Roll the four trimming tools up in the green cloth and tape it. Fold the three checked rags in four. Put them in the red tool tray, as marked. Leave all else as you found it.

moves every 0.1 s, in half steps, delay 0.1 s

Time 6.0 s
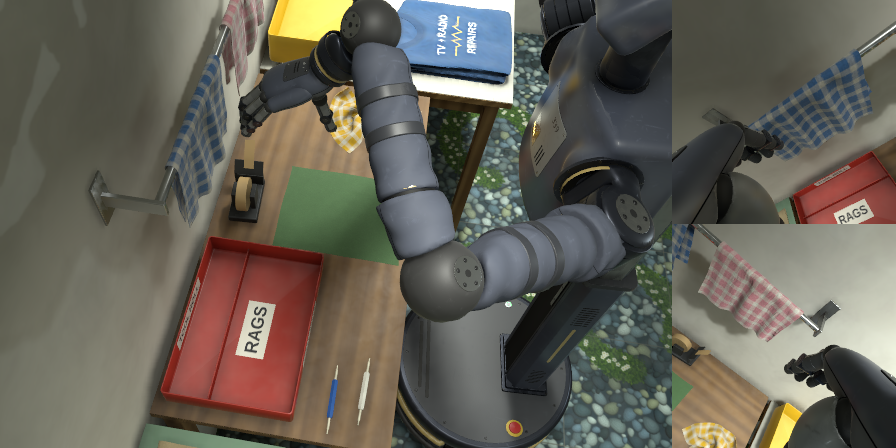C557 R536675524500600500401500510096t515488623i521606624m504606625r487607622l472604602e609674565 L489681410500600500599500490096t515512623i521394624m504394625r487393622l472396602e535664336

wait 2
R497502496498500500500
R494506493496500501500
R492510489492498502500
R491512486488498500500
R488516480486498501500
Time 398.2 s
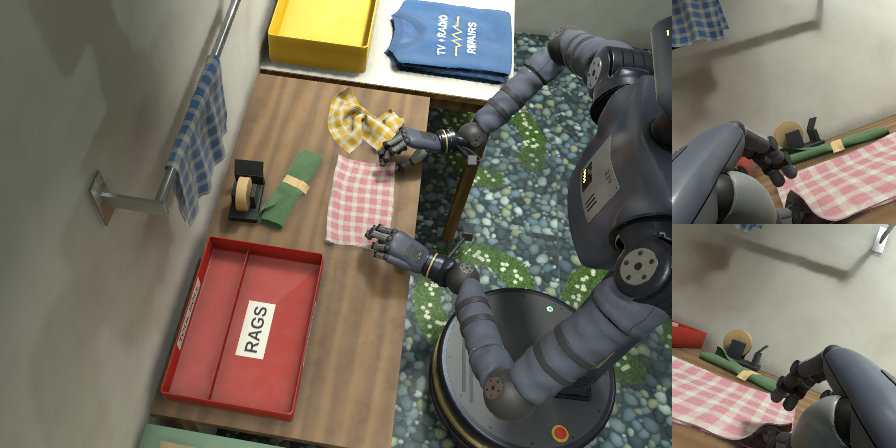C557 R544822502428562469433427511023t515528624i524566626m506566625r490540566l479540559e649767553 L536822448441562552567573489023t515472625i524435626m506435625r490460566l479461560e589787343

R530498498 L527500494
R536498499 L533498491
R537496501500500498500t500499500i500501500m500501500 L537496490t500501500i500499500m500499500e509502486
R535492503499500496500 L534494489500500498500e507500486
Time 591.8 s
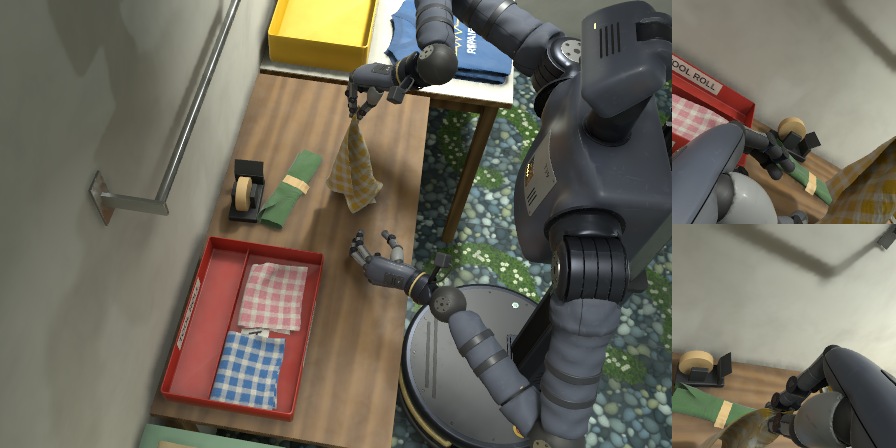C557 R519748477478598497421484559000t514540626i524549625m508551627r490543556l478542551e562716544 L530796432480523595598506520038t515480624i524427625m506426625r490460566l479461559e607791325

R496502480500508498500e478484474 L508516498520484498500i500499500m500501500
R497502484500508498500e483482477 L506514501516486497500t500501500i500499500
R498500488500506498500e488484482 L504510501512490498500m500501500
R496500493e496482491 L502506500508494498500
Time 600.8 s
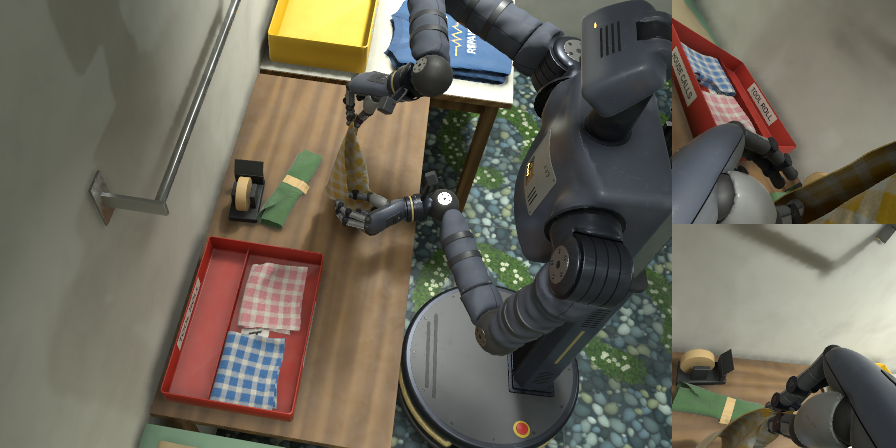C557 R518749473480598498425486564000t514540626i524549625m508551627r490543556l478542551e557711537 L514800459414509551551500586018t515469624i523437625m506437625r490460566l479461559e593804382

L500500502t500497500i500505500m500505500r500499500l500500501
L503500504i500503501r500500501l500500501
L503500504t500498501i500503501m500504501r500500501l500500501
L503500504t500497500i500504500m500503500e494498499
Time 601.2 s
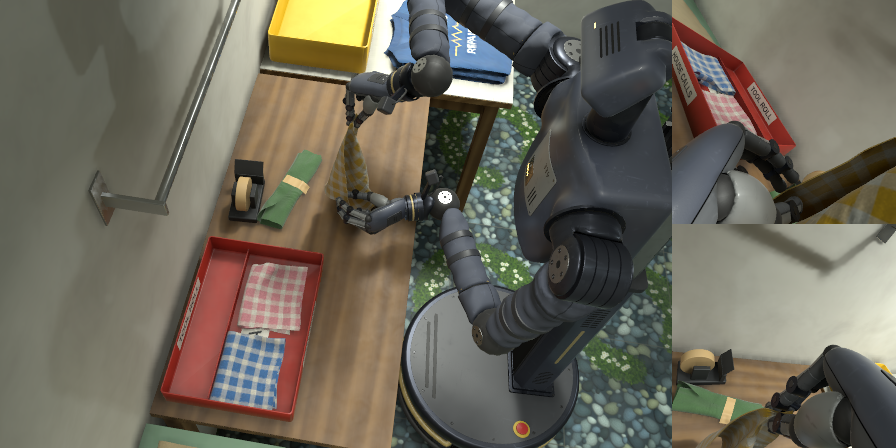C557 R518749473480598498425486564000t514540626i524549625m508551627r490543556l478542551e557711537 L515800459414509551551500586011t515466624i524440626m506441625r490460566l479461560e591804382

L503500504t500496500i500506500m500505500e487496499
Lt500496500i500506500m500506500
L501500504t500496500i500506500m500505500
Lt500496500i500507499m500506500
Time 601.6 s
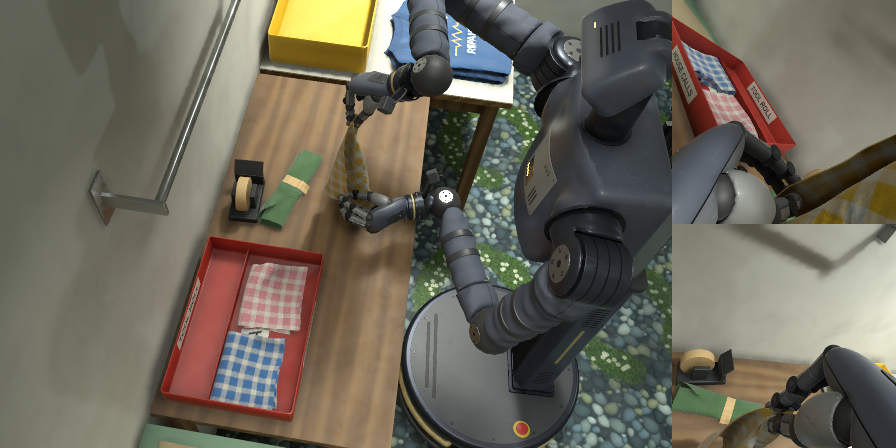C557 R517749473480598498425486564000t514540626i524549625m508551627r490543556l478542551e557711537 L515800460414509551551500586000t515462624i524446626m506447626r490460566l478461560e590804382

Lt500495500i500507498m500506499
Lt500493500
Lt500494498i499504499m500504498
Lt501489496i498505498m499506497r500500498l500500498
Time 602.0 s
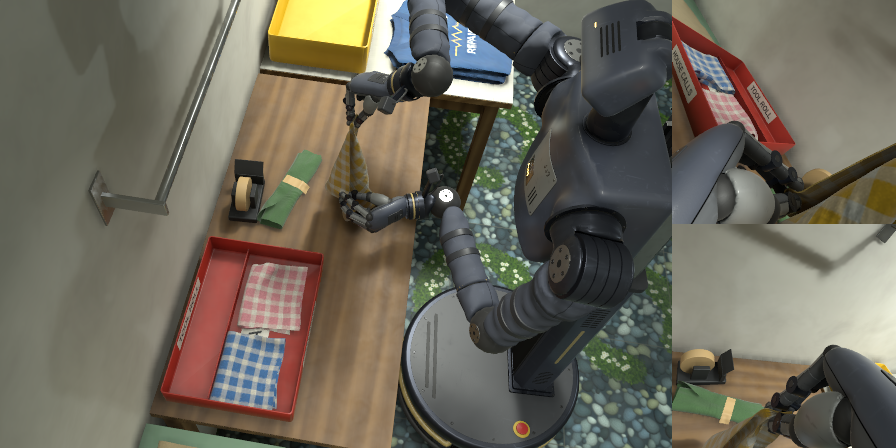C557 R518749473480598498425486564000t514540626i524549625m508551627r490543556l478542551e557711537 L515800460414509551551500586000t515462626i525450626m507449627r490460566l478461560e590804383

Lt501485494i497508497m499509495r500500497l501500497
Lt502483494r500500497
Lr500500497l501499497
Lr500500497
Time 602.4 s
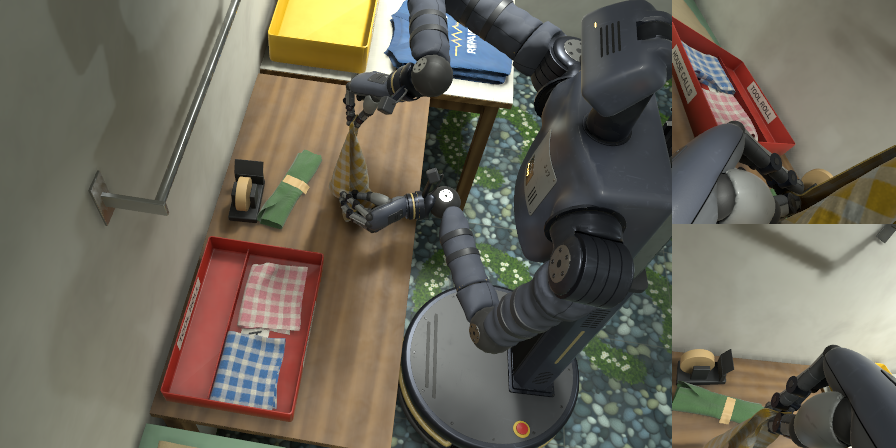C557 R518749473480598498425486564000t514540626i524549625m508551627r490543556l478542551e557711537 L515800460414509551551500586000t514463625i524453625m507450626r490460563l479461557e590804383

Lr500500497l501500498
Lr500500497l500500498
Ll500500498
Lr500499497l500500498
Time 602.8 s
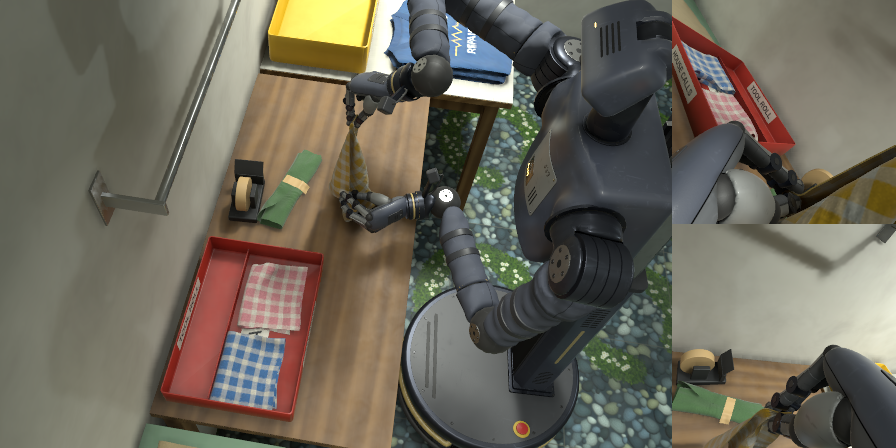C557 R518749473480598498425486564000t514540626i524549625m508551627r490543556l478542551e557711537 L515800460414509551551500586000t514463625i524453625m507450626r490460560l479460554e590804383

Ll500499498
L500500498500502500500r500499498
R500498502e505490503 L501498496498504500500l500499499
R501498504500498502500e510484508 L500494492495506497500r499499499l500499499
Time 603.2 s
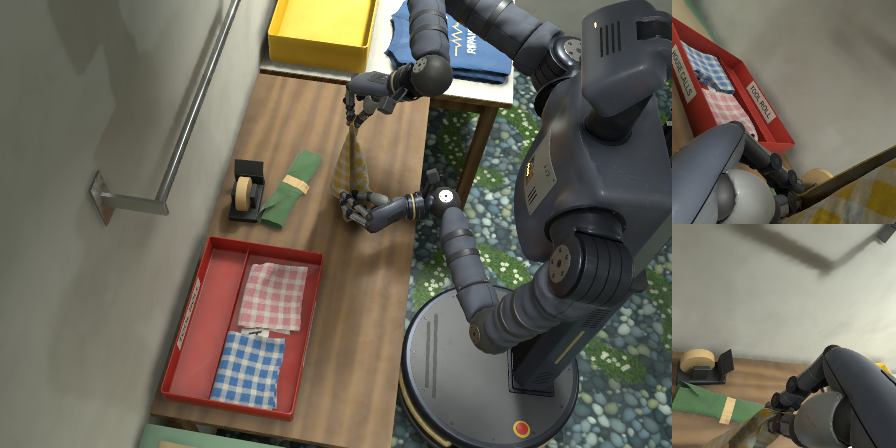C557 R518749473480598498425486564000t514540626i524549625m508551627r490543556l478542551e557711537 L515800460415509552552500585000t514463625i524453625m507450626r490459557l478459552e590804382

R504496507499494504500 L500488488493510495500
R504496511499492504500 L498482482491514494500r500499499
R503496514497490505500 L498478480488518490500r500498499
R503496516497488507500 L498476478486520491500
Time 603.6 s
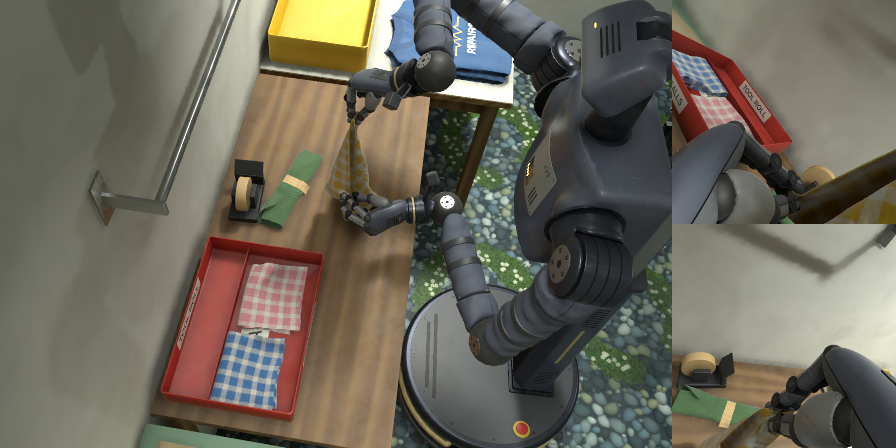C557 R518748475478597496422485561000t514540626i524549625m508551627r490543556l478542551e560709540 L515797458420515558559503581000t514462625i524453625m507450626r490458556l478458551e589804376

R503496516497488507500 L498476480486520491500
R503496516499488506500 L498474480486520491500
R503494516497490507500 L498474482486520491500
R503494514497490507500 L498474482486520491500e471486459
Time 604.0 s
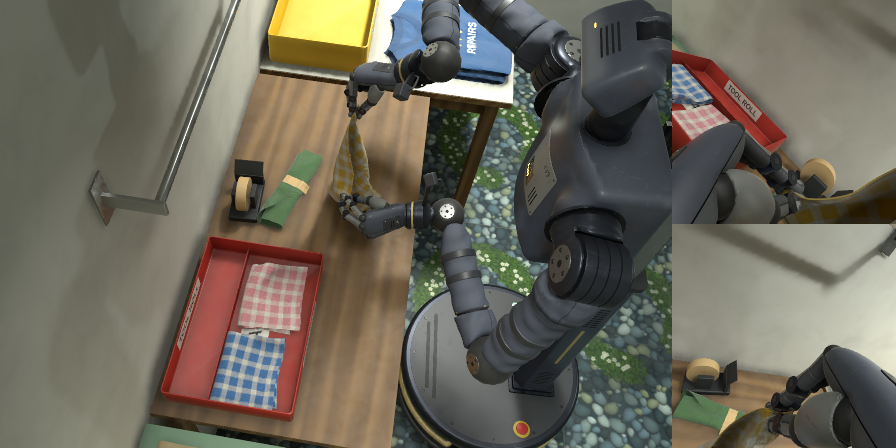C557 R518747478474596493418482554000t514540626i524549625m508551627r490543556l478542551e566710546 L515792453431528567571506571000t514462625i524453625m507450626r490457556l478458551e586803366

R501496514497488507500 L497472484484520491500
R501496514497488507500 L497470484482518493500
R501494516495490507500 L497470486481516496500
R503494516495488507500 L500472488479516496500
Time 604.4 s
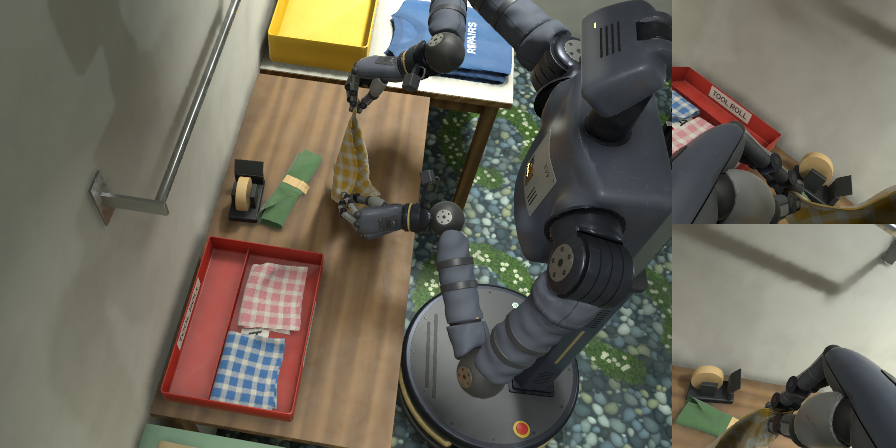C557 R518746481470595488415479548000t514540626i524549625m508551627r490543556l478542551e573712552 L515787450443540572580509559000t514462625i524452625m507450626r490457556l478458551e580800359

R503496516495488507500 L500470488479516498500
R503496514495490507500 L498470488479514498500
R503494514495490507500 L498468488477514499500e456474485
R501494514495488507500 L498468488477516499500
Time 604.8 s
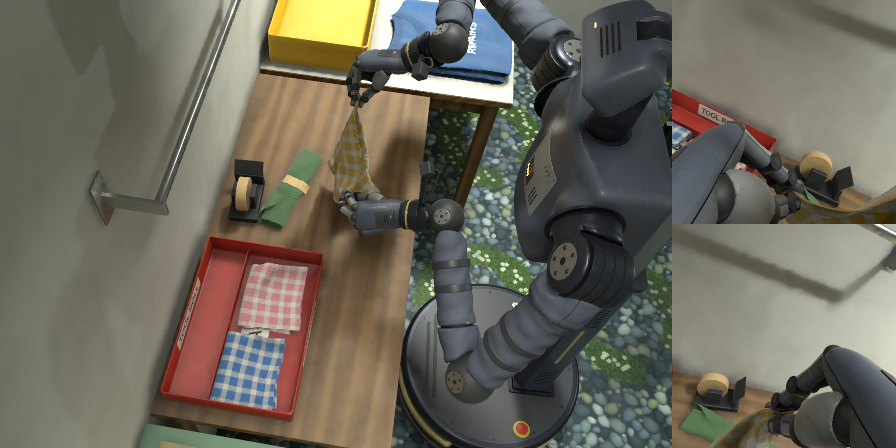C557 R519745484466592482412475541000t514540626i524549625m508551627r490543556l478542551e584716559 L515780448452553570587517546000t514462625i524453625m507450626r490457556l478458551e571795354

R501496516495488507500 L498468490479516498500
R503496516495488507500 L498466492479516498500
R503494516495488507500 L499464494477514499500
R503494514495490507500 L499462496477514499500
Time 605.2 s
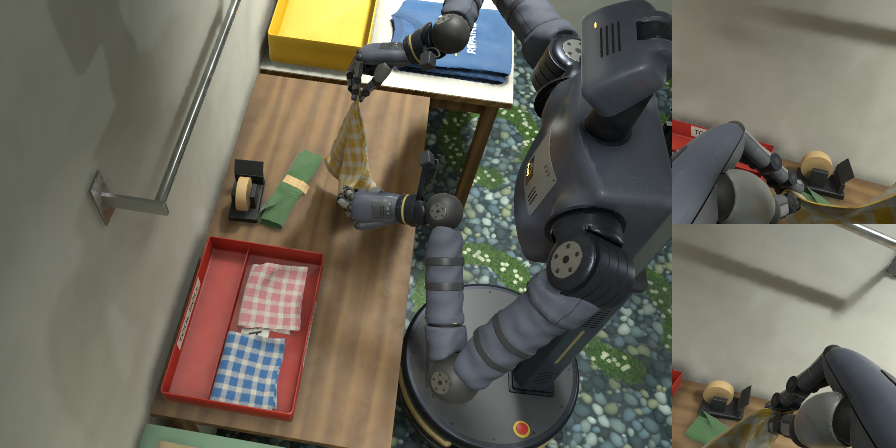C557 R519744487463590477410472534000t514540626i524549625m508551627r490543556l478542551e592718563 L515775446460563566591522534000t514462625i524453625m507450626r490457556l478458551e564791352

R503496514495490507500 L498462498479514498500
R503498516495488507500 L498460498478514501500e451462508
R503498516493488507500 L500458500478514504500e451460510
R504496518493488507500 L500456502477512507500e452460516
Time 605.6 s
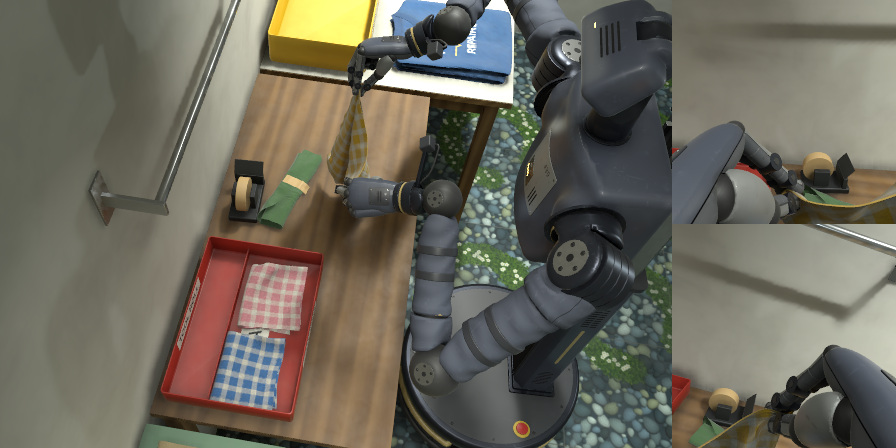C557 R520743490461587471409469528000t514540626i524549625m508551627r490543556l478542551e602720566 L515767445466574558594527521000t514462625i524453625m507450626r490457556l478458551e555784354

R504496518495488507500 L501456504477512507500e455460521
R502496518495488507500 L499452504477512507500e455456521
R503498516493488507500 L498450502477512509500
R503498516493490507500 L500450502477512509500
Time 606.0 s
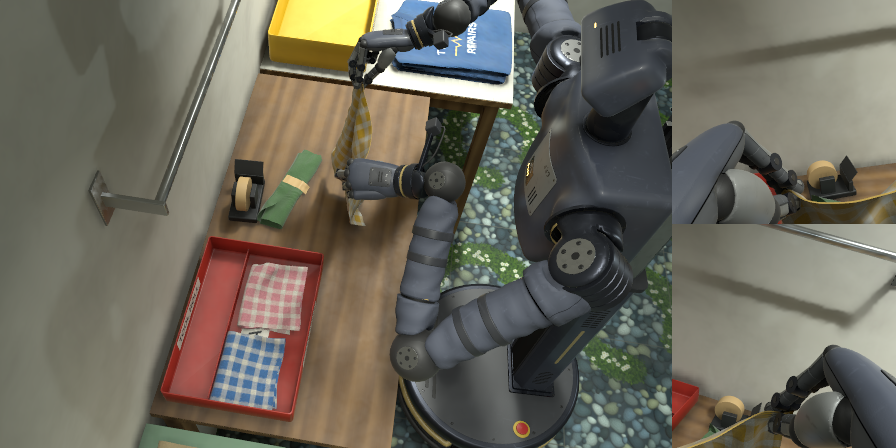C557 R520742493459584464409465521000t514540626i524549625m508551627r490543556l478542551e613722567 L515757445467581548594534507000t514462625i524453625m507450626r490457556l478458551e545775358

R504498518495490507500 L503448504479510506500
R504498518495488505500 L501448506479510506500
R503498516495490505500 L499452506481510506500
R502498512495492505500 L501462504485508505500
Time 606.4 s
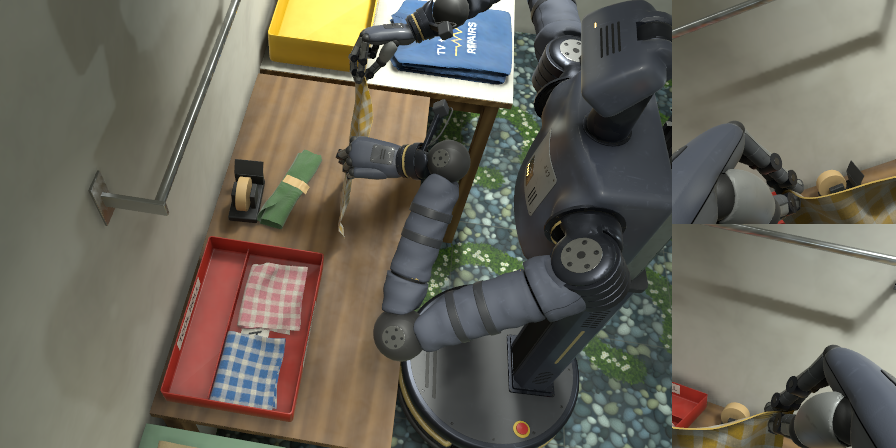C557 R521742497459580457409461515000t514540626i524549625m508551627r490543556l478542551e622723568 L515747446466586538592539494000t514462625i524453625m507450626r490457556l478458551e537765363

R502498508497494505500 L500472502489506504500
R503498504 L500484500
L500494500498502500500
L500498500
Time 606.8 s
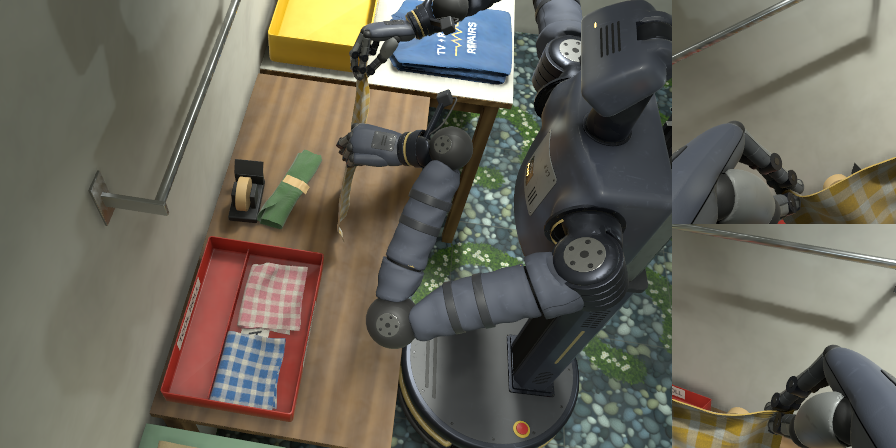C557 R521741498458578454410459513000t514540626i524549625m508551627r490543556l478542551e626723567 L515742446465588533590541487000t514462625i524453625m507450626r490457556l478458551e533759366

hold
hold
R500500500
B498500500
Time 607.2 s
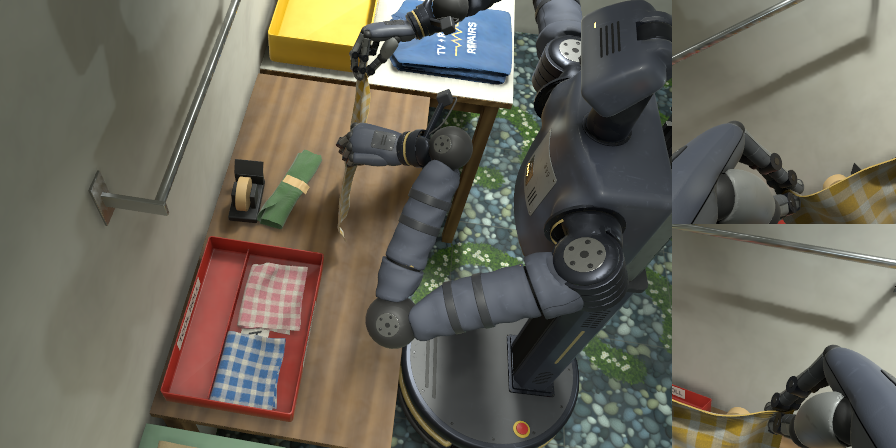C557 R521741498458578454410459513000t514540626i524549625m508551627r490543556l478542551e626723567 L515741446465588533590541487000t514462625i524453625m507450626r490457556l478458551e533759366

B489500500
B474500500
B459500500
B451500500
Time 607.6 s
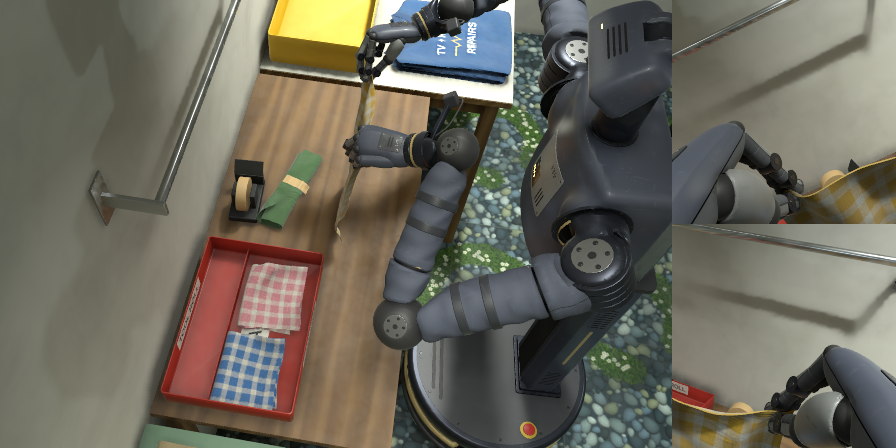C557 R529742497459579454409460513000t514540626i524549625m508551627r490543556l478542551e636723566 L523742445466588533591540487000t514462625i524453625m507450626r490457556l478458551e543759365

B450500500
B458500501
B473500501
hold
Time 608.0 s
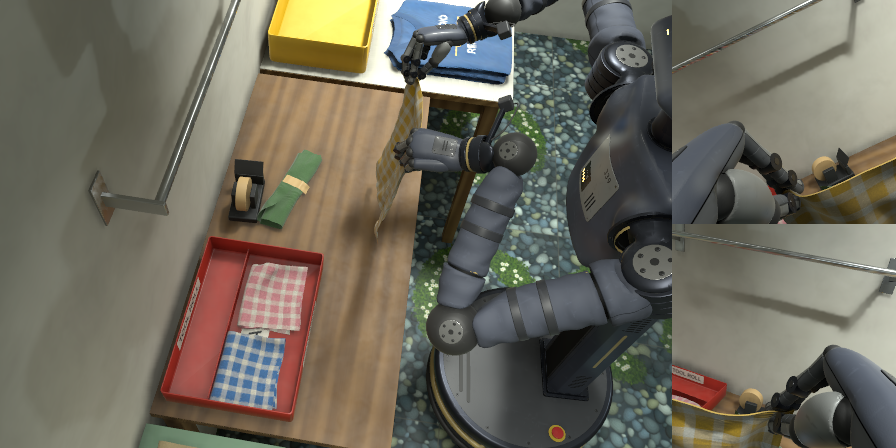C557 R549741495458578454410459513000t514540626i524549625m508551627r490543556l478542551e651723565 L543741443465587533590541487000t514462625i524453625m507450626r490457556l478458551e558759364

hold
hold
hold
hold
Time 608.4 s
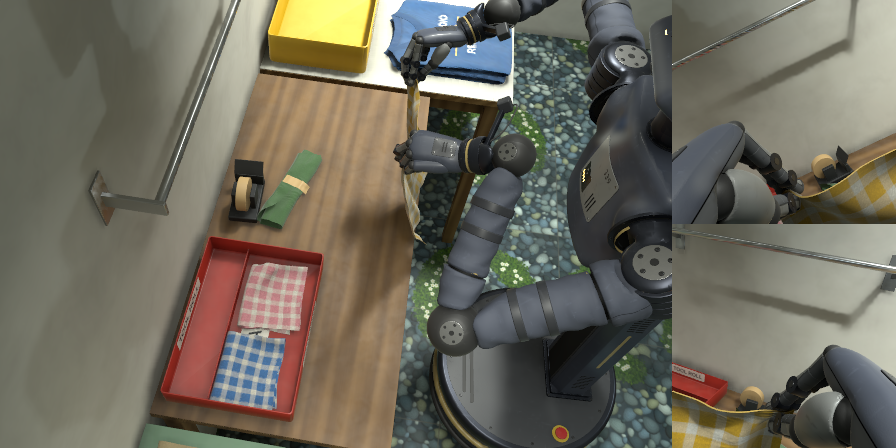C557 R547742495458578454409460513000t514540626i524549625m508551627r490543556l478542551e653723564 L541742443465588533591540487000t514462625i524453625m507450626r490457556l478458551e560759363

hold
hold
hold
hold
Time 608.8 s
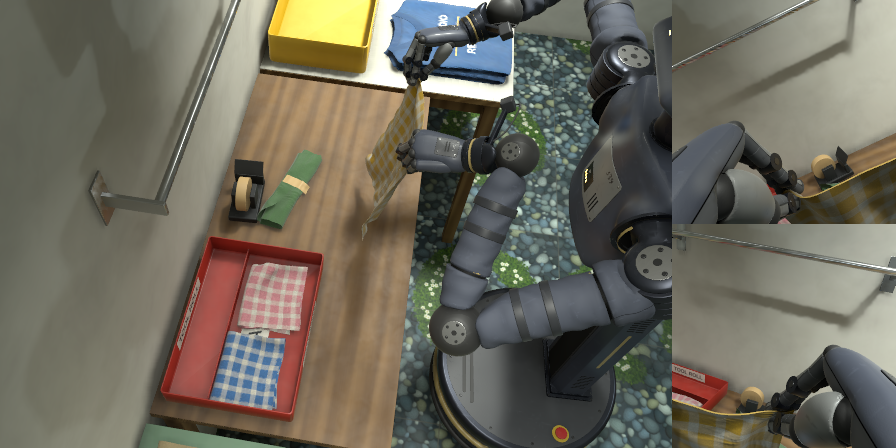C557 R548741495458578454410459513000t514540626i524549625m508551627r490543556l478542551e653723564 L542741443465588533590541487000t514462625i524453625m507450626r490457556l478458551e560759363

hold
hold
hold
hold
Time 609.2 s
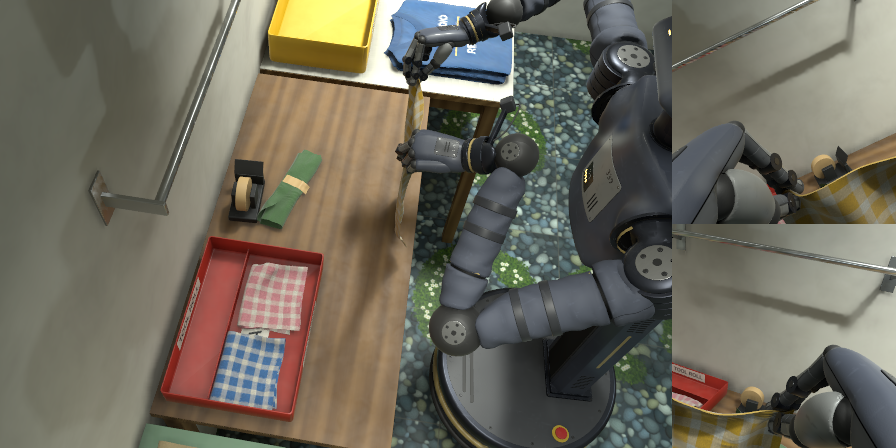C557 R548741495458578454410459513000t514540626i524549625m508551627r490543556l478542551e653723564 L542741443465588533590541487000t514462625i524453625m507450626r490457556l478458551e560759363

hold
hold
hold
hold
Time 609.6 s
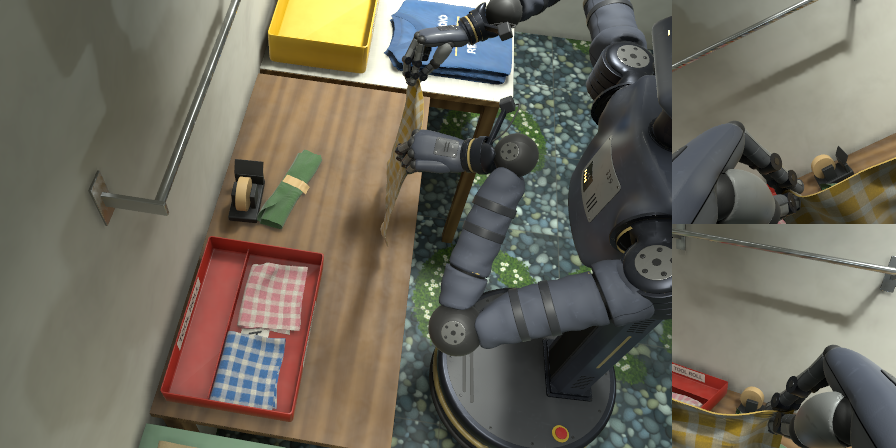C557 R548741495458578454410459513000t514540626i524549625m508551627r490543556l478542551e653723564 L542742443465588533590541487000t514462625i524453625m507450626r490457556l478458551e560759363

hold
hold
hold
hold
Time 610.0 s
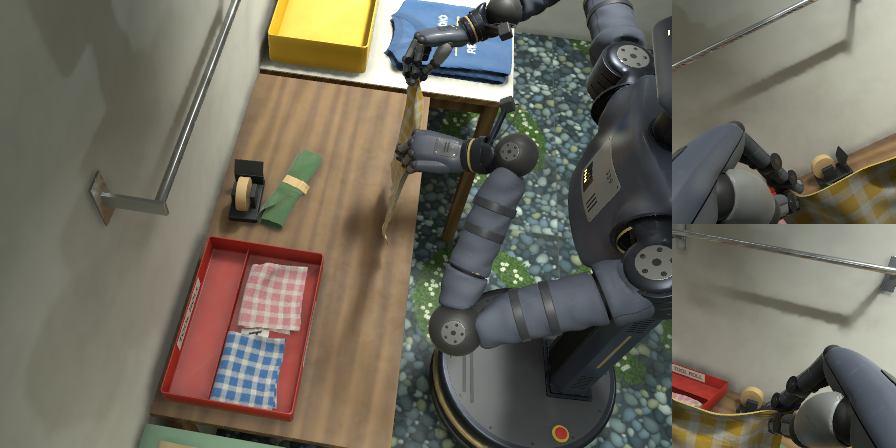C557 R548741495458578454410459513000t514540626i524549625m508551627r490543556l478542551e653723564 L542742443465588533590541487000t514462625i524453625m507450626r490457556l478458551e560759363

hold
hold
hold
hold
